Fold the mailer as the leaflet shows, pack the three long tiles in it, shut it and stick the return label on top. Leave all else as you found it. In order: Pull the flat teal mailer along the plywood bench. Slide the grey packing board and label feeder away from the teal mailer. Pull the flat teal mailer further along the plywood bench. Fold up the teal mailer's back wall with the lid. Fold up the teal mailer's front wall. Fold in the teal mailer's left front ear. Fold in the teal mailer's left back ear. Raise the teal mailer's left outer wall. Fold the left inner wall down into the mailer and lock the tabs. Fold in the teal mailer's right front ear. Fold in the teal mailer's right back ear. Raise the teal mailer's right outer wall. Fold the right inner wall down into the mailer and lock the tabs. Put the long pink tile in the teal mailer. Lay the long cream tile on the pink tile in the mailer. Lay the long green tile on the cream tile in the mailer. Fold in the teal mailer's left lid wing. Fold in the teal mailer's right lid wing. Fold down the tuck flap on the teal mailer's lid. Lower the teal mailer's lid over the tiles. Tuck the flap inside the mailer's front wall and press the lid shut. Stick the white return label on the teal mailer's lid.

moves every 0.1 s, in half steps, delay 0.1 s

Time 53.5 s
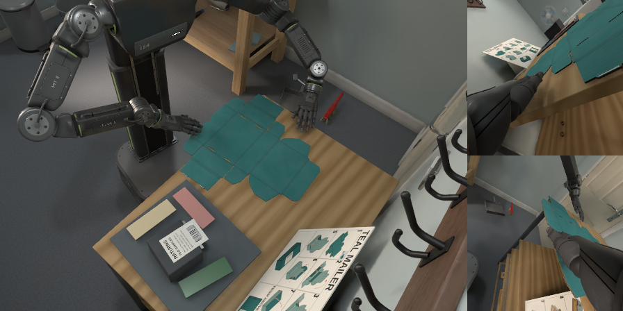C556 R461762450507600502595493531025t546587563i523621581m504629586r486619585l467601574e371703409 L579767475492596472524529592025t547413562i523380582m504371586r485379582l467399574e546701558

hold
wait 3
L496498500
hold
hold
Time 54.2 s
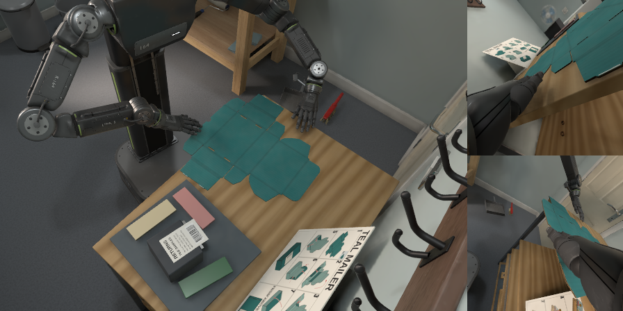C556 R461762450507600502595493531025t546587563i523621581m504629586r486619585l467601574e371703409 L579767475492596472524529592025t547413562i523380582m504371586r485379582l467399574e546701558

hold
R501512498 L498502496
R502522497 L495504492
R501532498 L493506491
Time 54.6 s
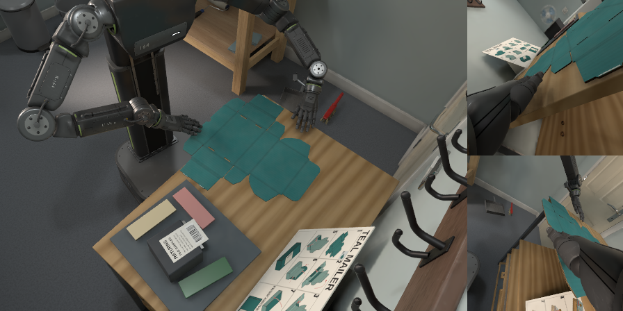C556 R462763449507600502595493531025t546587563i523621581m504629586r486619585l467601574e371704409 L579767474492596472524529592025t547413562i523380582m504371586r485379582l467399574e546702558

R500536500 L493506491
R499534502 L494504494
R497532501 L495502492
R497522501r500502497 L490502473498500499500
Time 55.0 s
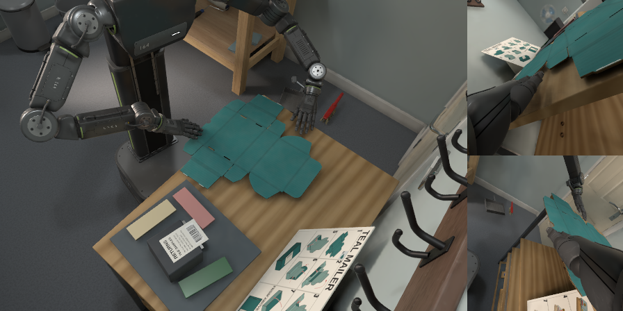C556 R462768449507600502595493531025t546587563i523621581m504629585r485620584l467601574e372706410 L578768473492596472524529592025t547413562i523380582m504371586r485379582l467399574e546702557

Rr500502496 L483502450498502499500
Rr500502496 L478502431497502501500
Rr500502496 L476500423497502501500
Rr500502496 L473500419496504500500
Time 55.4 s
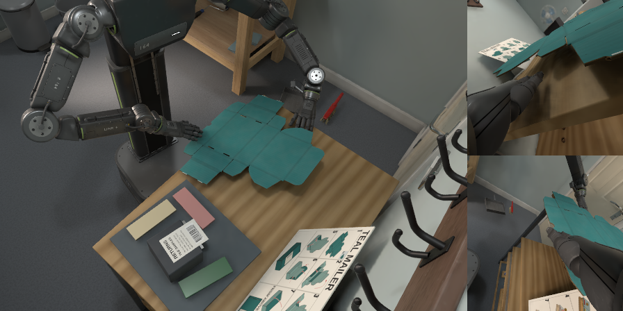C556 R462770449507600502595493531025t546587563i523621581m504629585r485621583l467601574e372707411 L575769464492595471525530592025t547413562i523380582m504371586r485379582l467399574e546705551

Rr500502496 L473502419e501516440
Rr500501496 L474500417496504500500e501514436
Rr500501496 L476502423
R500488500r500499498 L481500442497502501500
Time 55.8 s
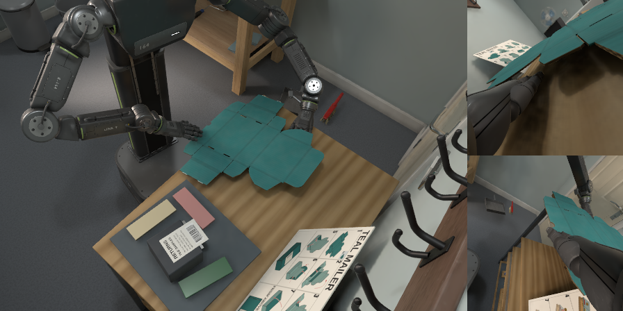C556 R462770449507600502595493531025t546587563i523621581m504629585r485622580l467602574e372706411 L572769452491595469527532591025t547413562i523380582m504371586r485379582l467399574e546708542

R500476500
R499462502m499499501r500501500
R502456504500502500500m499500501r500502500e504482486
R524456507500512496500
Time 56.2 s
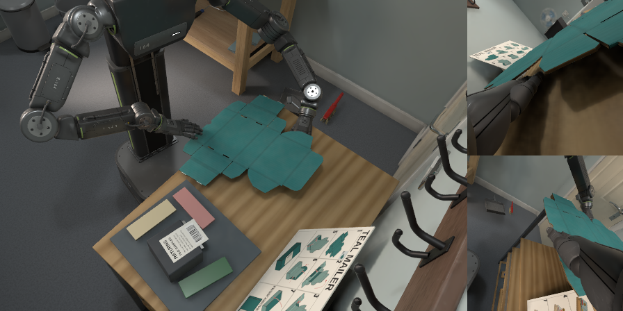C556 R462765449507600502595493531025t546587563i523621581m504629585r485623579l467602574e372705410 L570770448490595469527533591025t547413562i523380582m504371586r485379582l467399574e546708539

R550464513501524491500r500498503
R575480519501536487500m500500499r500498503
R589494522503542483500m500501498
R595504524501546482500
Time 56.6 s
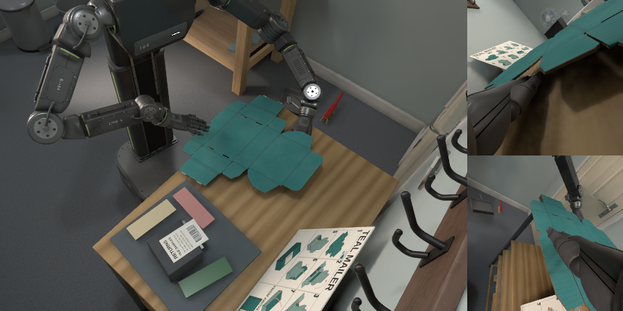C556 R471762451512599501598488516025t546587563i522621581m503628587r485622582l467602573e377712412 L570770447490595469527533590025t547413562i523380582m504371586r485379582l467399574e546708539

R596512527502548480500m500501498
R592526525501546482500l500500499
R583540524500542484500
R558548516500530488500
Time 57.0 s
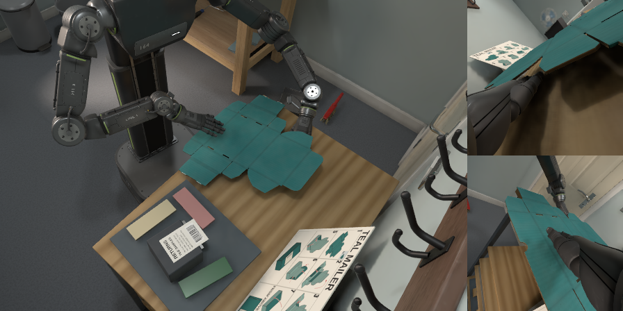C556 R486765455521598498598479492024t546587563i522621581m503627588r485622582l467601575e387726424 L570770448490595469527533590025t547413562i523380582m504371586r485379582l467399574e546708539

R531550511l499502497
R511546504
R502544501e504508514 Li499500500
R500536500m501499501r500499501e504504505
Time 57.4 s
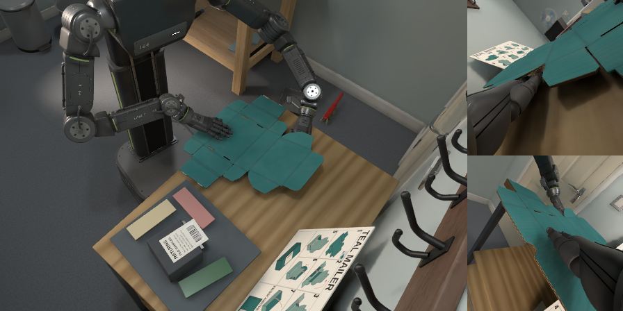C556 R491770456526596496595474485027t546587563i523622580m503632582r485624579l467601574e388731431 L570769448490595469527533590025t547413562i523380582m504371586r485379582l467399574e546709539

Rr500497503l500502497e507502500
Ri500497503
Rm501497503 Li500500501
Rm501497504r501497504l500500498
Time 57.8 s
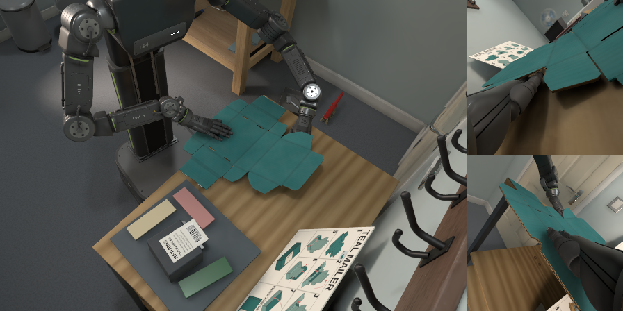C556 R491772456529596495595471485028t546587563i522623578m503633580r485625577l467603572e387731431 L570770448490595469527533590025t547413562i522380582m504371586r485379582l467399574e546709538

Ri500495506m501496504 Li501500500
Ri500495507m501495504r501496505l499500498 L500498496498500499500i500502502
Ri500494507r500495506 L502506480485504498500i500503503
Ri500494508r500494507l500498500 L504508465473506495500i500498497
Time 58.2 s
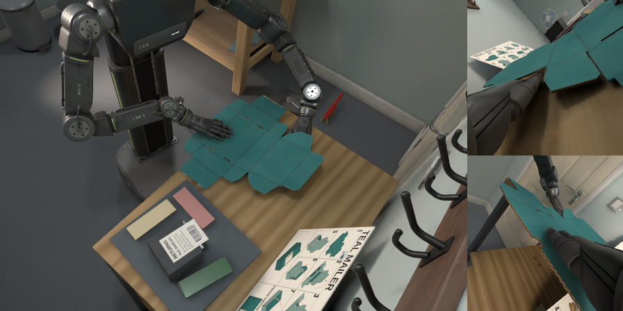C556 R491772456529596495595471485029t546587563i522624577m503633579r485625577l466604570e387731431 L570770447491594467528534590023t547413562i522384586m504371586r485379582l467399574e545709538

Ri500493508m501491509r501494508l500499499 L498486460462506494500i500496494
Rm502492509r501493508 L490454466463506492500i500494493
Ri501493508m502492510r502492509l500499500 L482424483477510500500i500496494
Ri501492509m503491511r502491510l500499502 L478406498496516507500t499500500i501497495
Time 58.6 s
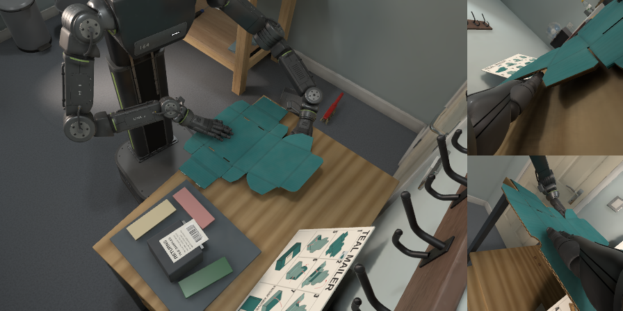C556 R491771456529596495594471485028t546587563i522624577m503633578r484626576l466603569e387731431 L570765441492587451532549581025t546413563i522380583m504371586r485379582l467399574e542713536

Ri501492509m503490512l500501501 L472402511514522515500t499499500i501498495e537444524
Ri501491510m503489513r502490512l500500502 L470402524528524516500i500500499e544430524
Ri501491510m503486515r502489513 L464410537536524517500t501499499e543426525
Ri501490511m503488514r502488513l500499502 L458418547539522516500i500501500e537432529
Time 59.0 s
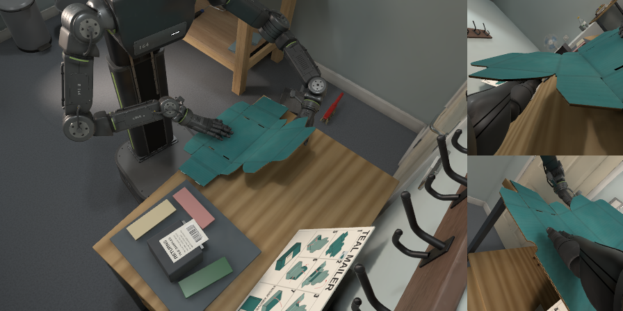C556 R491771456529595495594470485028t546587563i523623579m503632580r485625577l466604570e387731432 L565751444480590461538544581024t544412564i522382584m504371586r485379582l467398574e548704539

Ri501490511m503486515r502488513l500499502 L451424552540520515500t502499498i500501500e531436530
Ri500490510m502490512r501488512l500500501 L445430553540518515500i501497496l500501500
Rm502489512r501488512 L439444557541516513500t502500498
Rr501488512 L432460560541514510500
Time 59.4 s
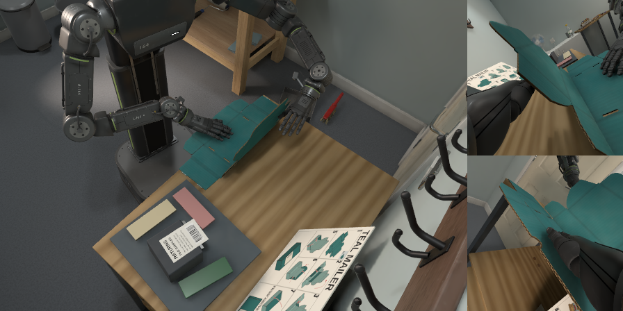C556 R491771456529595495594470485026t546587563i523621581m504630584r485622581l466603572e387731431 L557740452470594484544529585022t543411562i522382585m504371586r485379582l467400576e553695544

Ri500490509l500501499 L426478558542512508500t505501499i500497496r500500501l500497496
L422492556542510504500
Ri499491509m502489512 L419508554541508501500t505502500i500501500
Ri499490510m502488512 L421524551542506499500t505502500
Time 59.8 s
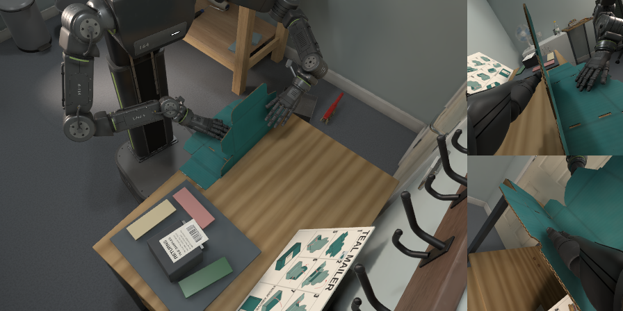C556 R491771456529595495594470485025t546587563i523620581m504630584r485622582l466604571e387731431 L545738462467594506548511587022t546412561i522382585m504371586r485379582l467399575e554691549

L430546535542506492500i500497496
Ri499491509m501490511 L443564522541506482500t504502501r500500499
Rm502489511 L458566508535506476500
Rr501489510 L468560499528504472500t500501502e502510462
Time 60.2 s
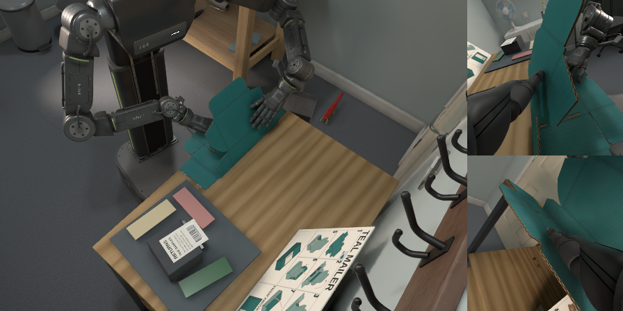C556 R491771456530595495594470485026t546587563i523620581m504630584r485622582l466604571e387731431 L536746467474593527550489586025t550414562i522381583m504371586r485379582l467399574e554692546

Rm502488512 L478552498518504473500t497499501
Rm502489510 L485544498512504477500i501499498
L488534500t497499500i501500499
Rm502488511 L490526501506504490500i500503503m500502502r500500501
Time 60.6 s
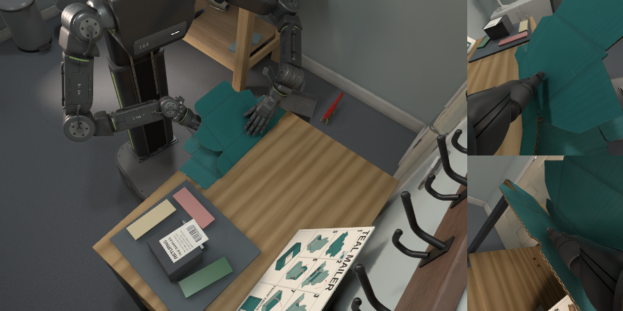C556 R491771456529595495594470485025t546587563i522620582m503630584r485621582l466604571e387731431 L534751467485593533549478584028t548413563i523377578m504369583r485379581l467399574e554692543

Rm502487512 L492522502i500504503
Li500504504
Li499504504m500504504
Ri501491509r502490510 Li499505504m500504505
Rr503490510 Lr500500499l500501500
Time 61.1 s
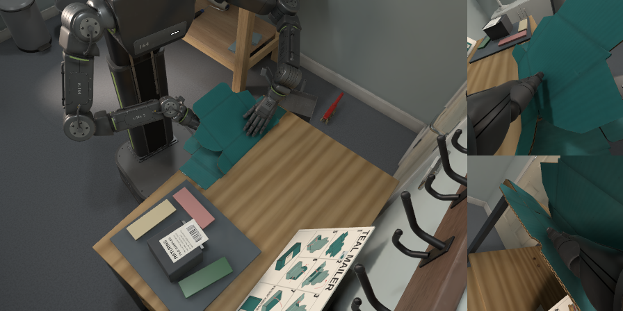C556 R491771456529595495594470485025t546587563i522620582m503629585r484621582l466604571e387731431 L534752467485594531549479585027t547413563i523377578m504369582r485379582l467398574e554693544

Rm503487513 Li499505503m500503504
Rm503486513 Li499506505m500505506
Ri500491508r502490509 Li499505506m500506507l499497496
Li499505507
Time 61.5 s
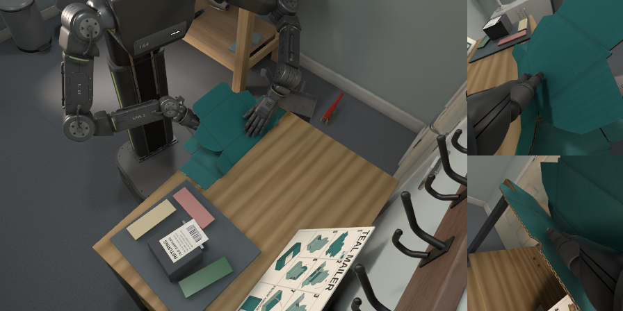C556 R491771456530595495594470485025t546587563i523620582m504630585r485622582l466604571e387731431 L534752467486594532549479585027t547413563i523377576m503368582r485379582l468400576e554693544

Lm500507507r500500501
Rm502486513 Li499506508m500507508
Ri500491509
Ri500492508 Li499507508m501507508
Ri500491509m502485514 Li499507509
Ri500492508 Lm501507508r500500499
Li498507509m501509510
Rr502491509 Li498508510m501508509
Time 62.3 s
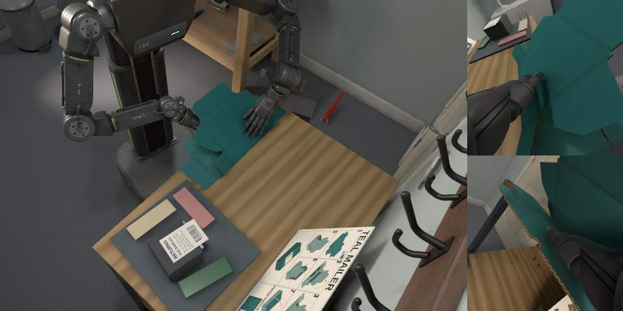C556 R491771456529595495594470485025t546587563i523620582m504630585r485621582l466604571e387731431 L534752467485594531549479585027t547413563i523377578m503369583r485379582l467399574e554693544

Lm501508509
Rm502484514 Lm501509510
Ri500492508 Li499507508
Lm501509510r500500501
Li499507508m501510510
Rm502484515 Li498508508
Lm501509510
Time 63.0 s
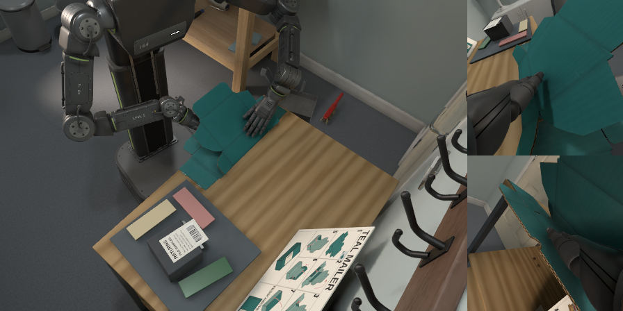C556 R491771456529595495594470485025t546587563i523620582m504629585r485621582l466604571e387731431 L533752467485594531549480585026t547413563i523378580m503370585r485378582l467398574e554693544

Lm501510510l500501500
Li498510509r500500499
Ri500493508 Lm502508509
Rm502484514 Lm502510510l499497496
Ri499493507m502483515 Li499507508m502509509
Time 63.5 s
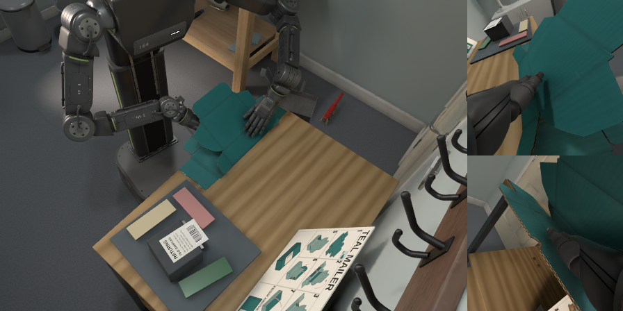C556 R491771456529595495594470485025t546587563i523621582m504630585r485622582l466604571e387731431 L533752466485594531549480585025t547413563i523379580m503370585r485379582l467401576e554693544

Ri499489510r501491508 Lm502510510
Ri499493507 Lm502509509
Ri499492507m502483515 Li498510510m502510509r500500501
Ri500494506r502491508 Li498510511
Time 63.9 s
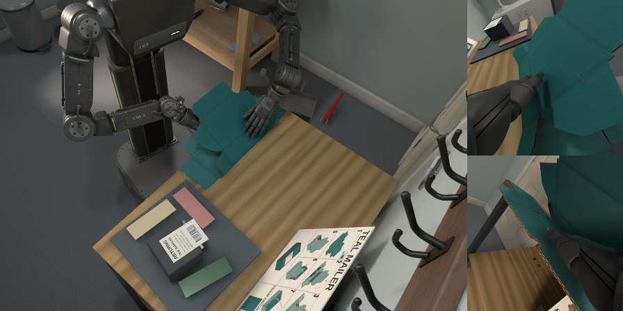C556 R491771456530595495594470485025t546587563i522620582m504629585r485621582l466604571e387731431 L533752466485594531549480585026t547413563i523378580m504370585r485378581l467399574e554693544

Ri500493506r502491509 Lm502511510
Rm502482515 Li498511511
Li498510510
Rr502492508 Lm502510510
Li498511510
Ri499494507 L498512508511504497500
L508488507508502507500m502511511
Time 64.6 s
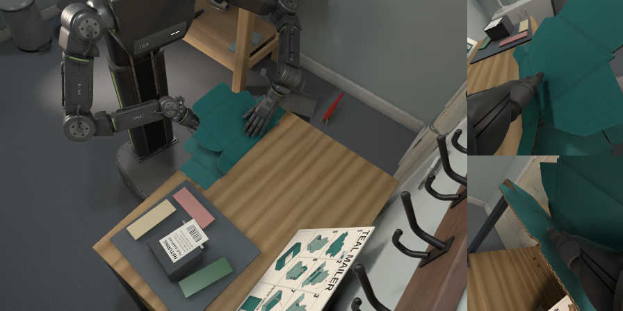C556 R491771456529595495594470485025t546587563i523620581m504629585r485621582l466604571e387731431 L533752466485594531549480585025t547413563i523379581m504371586r485379582l467398574e554693544

Rr501492508 L521462508501502517500
L543442507499500521500i498510510m502510509
Rm501481516 L561434503496500519500i500508507m502508507
L575440495495500513500i500505505m500499500l500501500e510476492
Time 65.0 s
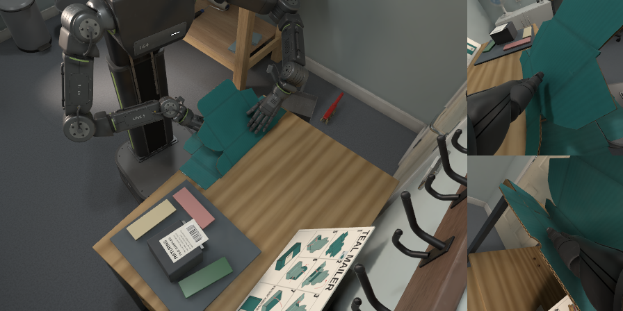C556 R491771456530595495594470485025t546587563i522620582m504629585r485621582l466604571e387731431 L538745467476592530550485585015t547413563i520389590m505382596r485379582l467398574e554691545

L583456486i501502501m499493494e512472477
Rm502481516 L585480474495502504500i501499499m498492493e513472459
L586502465495502501500i502493494l500497496e509482445
L587518459493500500500i501492493m499496495e506488434
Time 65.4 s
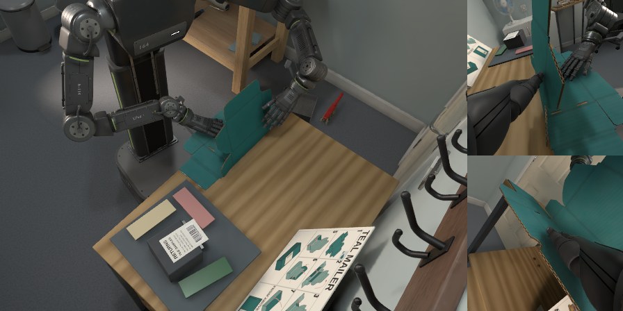C556 R491771456530595495594470485025t546587563i522620582m504629585r485621582l466604571e387731431 L551741464473592528551490585019t547413563i521389590m504374589r485379582l467401576e556687540

Ri500494506 L587522463491500499500i501493493e504488435
Rm502481517 L591518503i501494494m500497496e505480464
L593510551m500497497e507472500
L597504592l499498497e509466528
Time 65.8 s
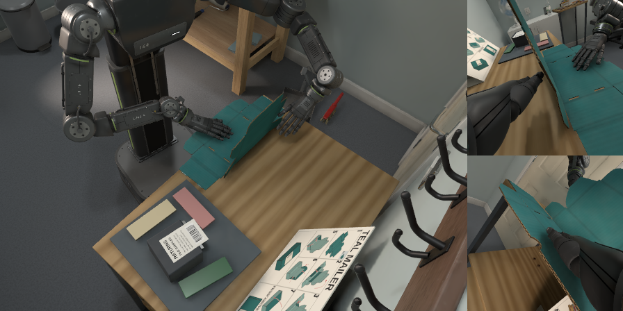C556 R491771456530595495594470485025t546587563i523620582m504629585r485621582l466604571e387731431 L565744462472593525551493585024t547413563i523380582m503373588r485379582l467399574e557685533

L593500606m500498497e507470535
Ri499494506m501481516 L568500582m500498497e504480525
L539500548500500500500m500500499
Rm502481516r502493508
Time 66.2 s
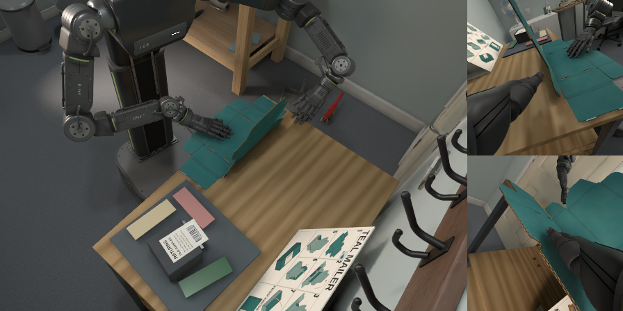C556 R492771456530595495594470485025t546587563i522620582m503629585r485621582l466604571e387731431 L577744476472593524551493586025t547413563i523379582m503370585r485379582l467399574e558681537

Rm502480516 Lm500501501
hold
Rr501493507
hold
hold
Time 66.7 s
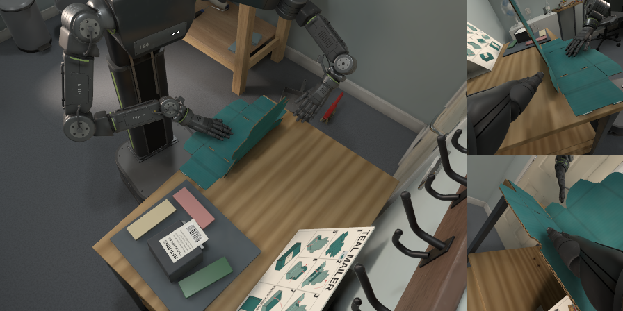C556 R491771456530595495594470485025t546587563i522620582m504629585r485622583l466604571e387731431 L577744476472593524551493586025t547413563i523379582m503371586r485379582l467399574e558681538

Ri500495505r501494506
L499500497
Rm502480517
hold
L500500500
Rr501494506
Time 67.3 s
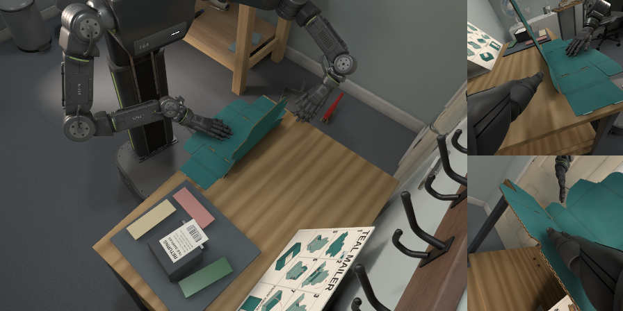C556 R491771456530595495594470485025t546587563i523620581m504630585r485622582l466604571e387731431 L577744476472593524551493586025t547413563i523379582m503371586r485379582l467399574e558681537

hold
Rm502479517
R495518501r501493506 L492498514497498494500
R495512501 L477492540491492481500
R490508506m501479518 L462488564485488470500
R482510510502500513500i499495505m501479517r501492507 L452482581482484464500
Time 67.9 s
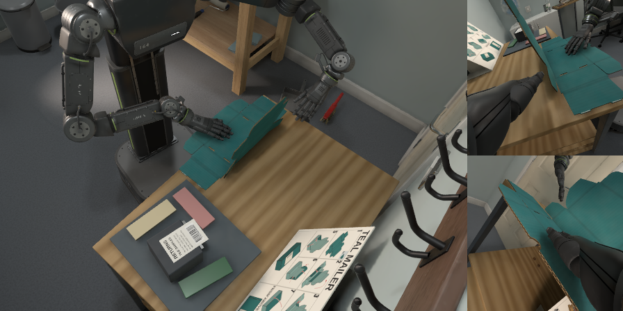C556 R492770456529596496594471485024t546587563i523619582m504628586r485620583l466604571e387731431 L575743480479596520548492587025t547413563i523379582m503371586r485379582l467399574e557678548

R476512516 L438486584479482462500
R470514519 L421492579480480463500
R474516517m502481515r501495505 L400506559482478468500
R478516513 L383522533484476479500
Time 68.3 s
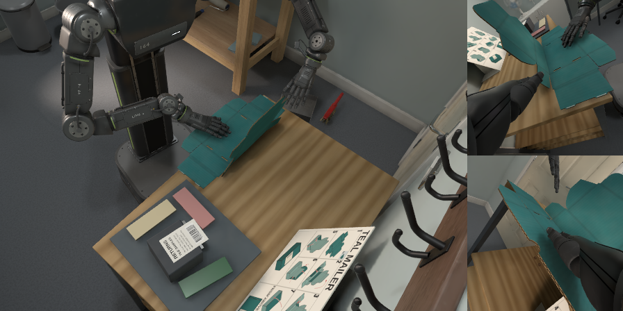C556 R489770458528596495595472485023t546587563i522618584m503627587r485618584l466604571e386731432 L566743492498600509537492593025t547413563i523379582m503371586r485379582l467399574e550671571

R486500508i500498503m502482514 L373538511487476490500
R491470504r501496505 L367546493489478498500
R496448491502492513500i500499501m503483514r501496504e522480459 L366550486490478501500
R505440473501480514500i500502498r501499502e532460431 L364550482491478504500
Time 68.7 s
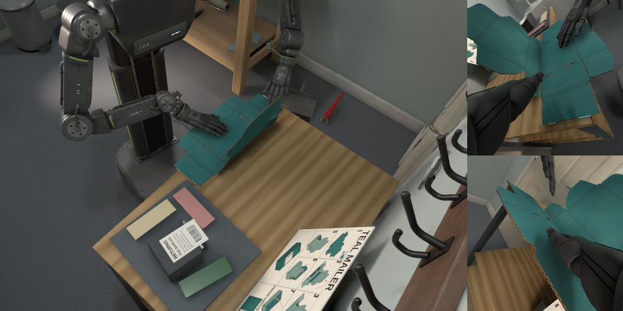C556 R488766459526597496595474485018t546587563i522617586m505618596r486615588l466604571e386730431 L547750493502600504525496597025t547413563i523379582m503371586r485379582l467399574e546669578

R509444457500468516500i500503496m501489507r499505495e538442409 L385540483491482504500
R514446445498462515500i500503496m499506496r499506494e539428402 L421526488
R515450439497460517500m498513490r499505494 L457512493
R517450440498460515500m498514489
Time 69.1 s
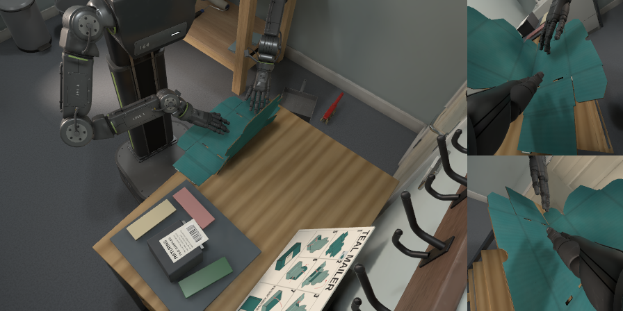C556 R489758451518598499598482502019t547587563i522620582m505617597r485620583l466604571e392721417 L533755491500600501517499599025t547413563i523379582m503371586r485379582l467399574e547672576

R518450439500460516500m499509492
R518450439500460516500m499507493
R518450439500460516500m500505495
R517448440500460516500
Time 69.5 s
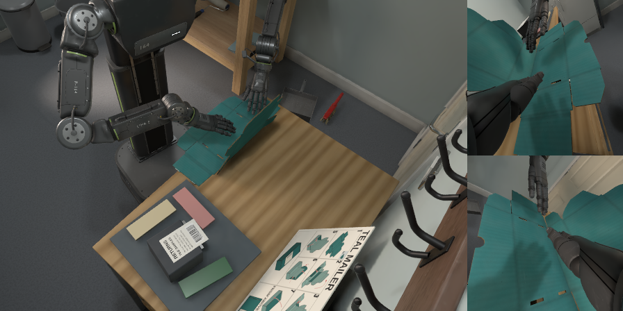C556 R492751442509600501597491524024t546587563i522620581m504628587r485621582l466604571e397708405 L532755491500600500517500599025t547413563i523379582m503371586r485379582l467399574e547672576

R513456450499468513500
R508470467500478507500
hold
hold
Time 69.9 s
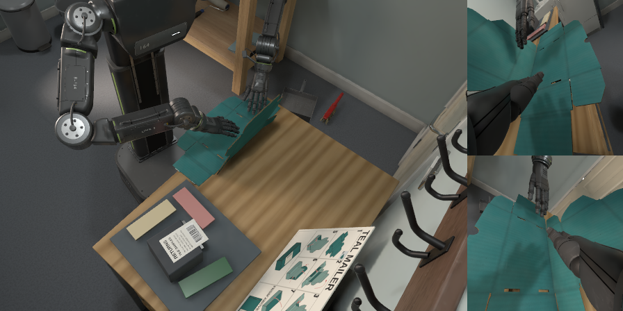C556 R494746435504600501593496538025t546587563i522620581m504629586r485621582l466604571e401700400 L532755491500600500517500599025t547413563i523379582m503371586r485379582l467399574e547672576

R498496499
hold
hold
Rt503498501i500499502
Rt516484510i499492509m500495505r500498502
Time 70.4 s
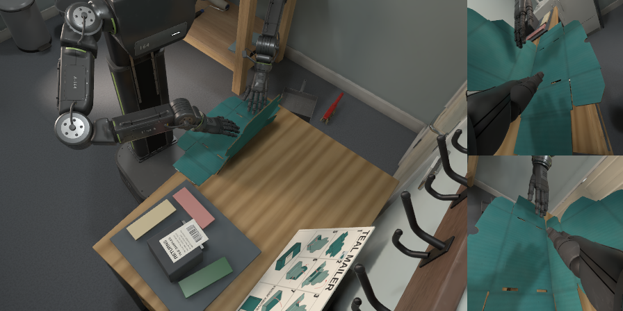C556 R494745435503600502592496538025t547587563i522620581m504629586r485621582l466604571e401699400 L532755491500600500517500599025t547413563i523379582m503371586r485379582l467399574e547672576

Rt518460525i497481517m500484513r501491509l501498503
Rt500436537i496474519m500469517r503484514l504495506
Rt464423534i497481513m500468514r503479515l508489512
Rt451438518i498485507m500479507r503478512l508487511
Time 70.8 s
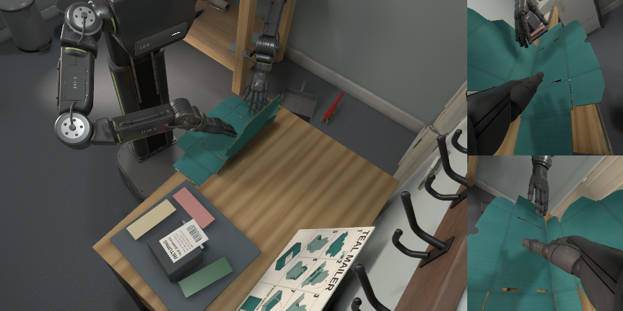C556 R494745435504600502592496538058t554528600i518597601m504600603r488606595l470599577e401699400 L532755491500600500517500599025t547413563i523379582m503371586r485379582l467399574e547672576

Rt464462504m500490502r502484507l505491507
Rt484482497l502496503
Rt492493498l501498502
R497496501l501497502 L497494501
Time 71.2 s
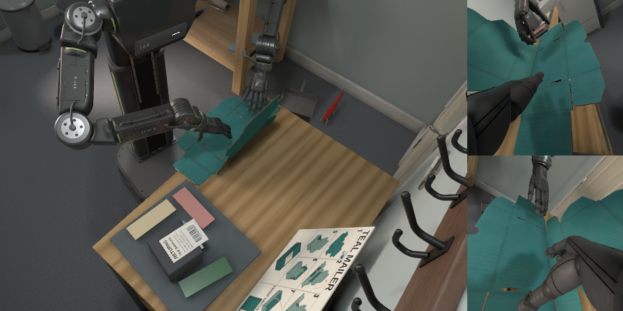C556 R494745435503600502592496538081t517490604i517586605m504590605r490591602l475590584e401699400 L532755491500600500517500599025t547413563i523379582m503371586r485379582l467399574e547672576

R497482501l501498502e503480499 L498480499e501482498
R497464501e503462499 L498462499r500500499e501464498
R497446501e503446499 L497446501e501448498
R497436501e503440499 L497438501e500440500
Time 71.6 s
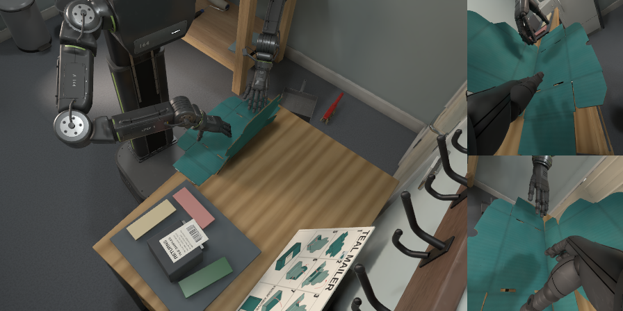C556 R494741435503600501592496538081t513489603i517585605m504590605r490591602l476588586e401695400 L532750491500600500517500599025t547413563i523379582m503371586r485379582l467399574e547668576

R497438501e503440499 L497438501e500440500
R497448501e502446501 L497448501e502446497
R497468501
hold
